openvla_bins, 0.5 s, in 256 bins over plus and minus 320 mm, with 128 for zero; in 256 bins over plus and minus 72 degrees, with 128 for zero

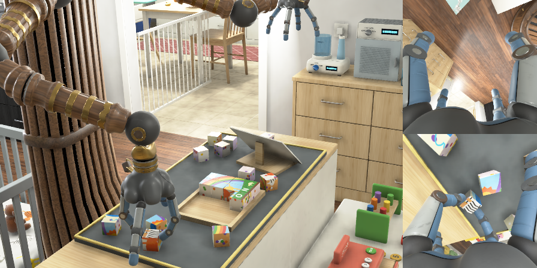R -126 248 1398, 4 93 37, 98 4 -20, 36, tips 0 -27 179, 138 0 164, 0 29 179, -140 0 162. L 403 -453 2463, 4 93 37, -39 36 -85, 195, tips 0 110 179, 110 0 179, 0 -110 179, -110 0 179. Base. Camera 801, -4 -93 -37

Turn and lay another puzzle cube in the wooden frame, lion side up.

132 125 128 128 128 128 29 128 128 128 127 128 129 128 128 128 129 128 129 128 128 128 128 128 128 255 128 128 128 128 128 128 128 128 128 128 128 128 128 128 128
